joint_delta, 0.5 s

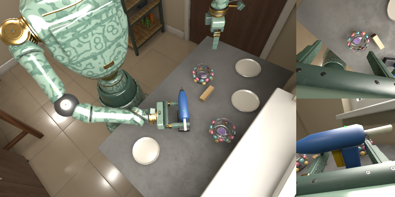R joints 61 6 -96 58 -97 -32 -3, 587 127 903, 59 81 3, 81 -59 0, 85. L joints 43 69 -23 107 130 -139 -53, 417 434 1012, 0 0 -100, 75 -66 0, 110. Torso joints 342. Base. Camera 852 -113 1625, -50 19 -84, 57 81 -16

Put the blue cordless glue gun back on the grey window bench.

R468603531648537522392500 B500500500
